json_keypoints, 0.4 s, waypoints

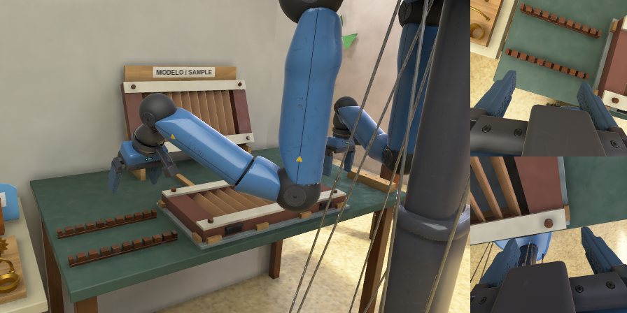R 341 -342 131, 0 0 -100, -13 -99 0, 94. L 419 391 216, 52 0 -85, 0 -100 0, 94. Base. Camera -385 777 558, 72 -63 -30, -65 -76 5
{"right": {"points": [341.5, -341.9, 251.2, 348.7, -285.6, 131.1, 334.0, -398.5, 131.2]}, "left": {"points": [356.5, 390.6, 318.1, 419.5, 334.0, 215.7, 419.1, 448.0, 215.9]}, "base": [0.0, 0.0, 0.000]}

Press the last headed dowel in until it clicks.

{"done": true}
